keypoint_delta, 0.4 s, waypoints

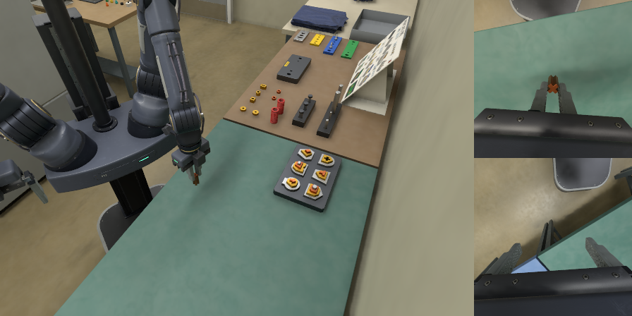R -511 567 379, 0 100 0, 83 0 55, 110. L -138 717 611, 0 100 0, 66 0 75, 18. Base. Camera 807, 0 72 69, 100 1 0

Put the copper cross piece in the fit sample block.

R501500500500500500500500500 L613469527490499486510499516 B500500500
